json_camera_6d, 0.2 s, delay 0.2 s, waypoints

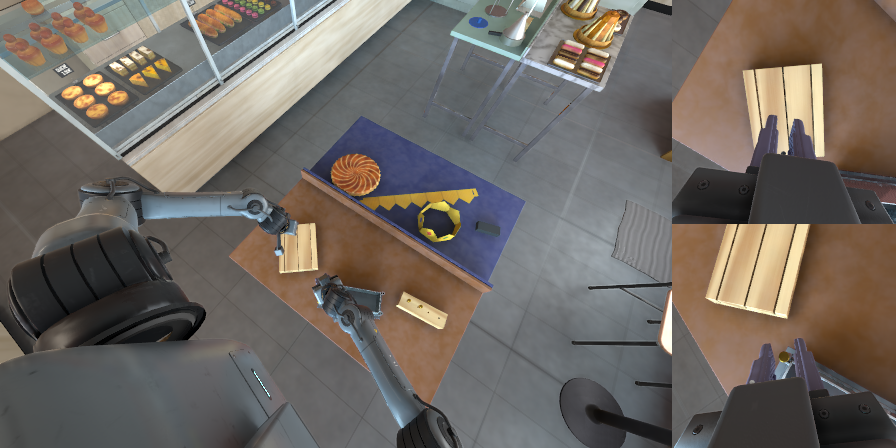R -50 208 900, -26 -10 96, 88 -43 19, 26. L -177 22 919, 5 16 99, 98 16 -7, 17. Base. Camera 1022, 0 -41 -91
{"right": {"position": [-0.050, 0.208, 0.900], "rotation": [-0.394, -0.898, -0.198, 0.883, -0.429, 0.190], "gripper": 0.026}, "left": {"position": [-0.177, 0.022, 0.919], "rotation": [0.171, -0.974, 0.150, 0.984, 0.162, -0.072], "gripper": 0.017}, "base": [0.000, 0.000, 0.000]}

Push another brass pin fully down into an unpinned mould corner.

{"right": {"position": [-0.050, 0.211, 0.902], "rotation": [-0.393, -0.899, -0.191, 0.883, -0.427, 0.195], "gripper": 0.000}, "left": {"position": [-0.177, 0.023, 0.919], "rotation": [0.180, -0.972, 0.151, 0.982, 0.169, -0.078], "gripper": 0.017}, "base": [0.001, 0.000, 0.000]}
